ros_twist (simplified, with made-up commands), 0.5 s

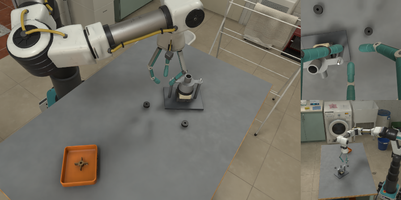R 345 -546 135, 1 0 -100, -54 84 0, 36, tips 0 -24 200, 21 12 199, -21 12 199. Base. Camera 63 -1062 706, 27 59 -76, 94 -34 7

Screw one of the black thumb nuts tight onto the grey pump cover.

twist: {linear: {x: -0.083, y: 0.003, z: -0.122}, angular: {x: 0.00, y: 0.00, z: 1.91}}
gripper: {position: 0.035}
thumb: {thumb_x: 0.000, thumb_y: 0.000, thumb_z: 0.000}
index: {index_x: 0.000, index_y: 0.000, index_z: 0.000}
middle: {middle_x: 0.000, middle_y: 0.000, middle_z: 0.000}
cmd_vel: {linear: {x: 0.000, y: 0.000}, angular: {z: 0.000}}
